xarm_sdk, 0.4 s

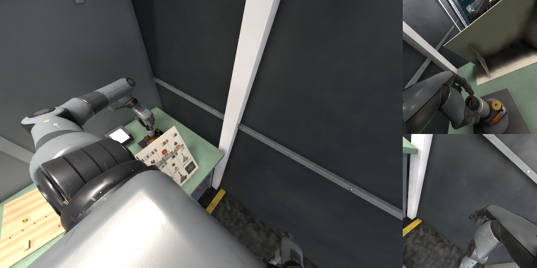R 287 -200 833, 0 1 -100, 100 0 0, 96, tips 17 -13 122, 29 106 123, 6 107 125, -18 107 121. L 306 619 963, 0 0 -100, -31 95 0, 23, tips 17 -19 123, 26 -73 125, 6 -44 75, -13 -40 66. Base. Head 40 52. Camera 108 49 1545, 48 40 -78, 64 -77 0
right.set_servo_cartesian([287.1, -199.5, 833.2, 179.9, -0.5, 89.9])
right.set_gripper_position(850)
right.move_thumb(16.8, -12.8, 121.9)
right.move_index(29.1, 106.0, 123.5)
right.move_middle(5.6, 107.1, 124.6)
right.move_ring(-18.0, 106.9, 121.1)
left.set_servo_cartesian([305.7, 619.4, 963.2, 179.9, 0.0, -161.8])
left.set_gripper_position(202)
left.move_thumb(17.3, -19.1, 123.1)
left.move_index(25.9, -72.9, 124.7)
left.move_middle(5.6, -44.0, 74.8)
left.move_ring(-13.1, -40.3, 66.3)
base.move(0.0, 0.0, 0.0)
head.move(40.0, 51.6)

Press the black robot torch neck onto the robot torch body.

right.set_servo_cartesian([287.1, -199.5, 833.3, 179.8, -0.6, 89.9])
right.move_thumb(16.8, -12.7, 121.9)
right.move_index(29.1, 105.9, 123.5)
right.move_middle(5.6, 107.0, 124.6)
right.move_ring(-18.0, 106.8, 121.1)
left.set_servo_cartesian([306.4, 619.5, 984.7, 179.9, 0.0, -161.8])
left.set_gripper_position(203)
left.move_thumb(17.4, -18.2, 123.1)
left.move_index(26.0, -72.6, 124.7)
left.move_middle(5.6, -44.1, 74.9)
left.move_ring(-13.3, -40.2, 66.4)
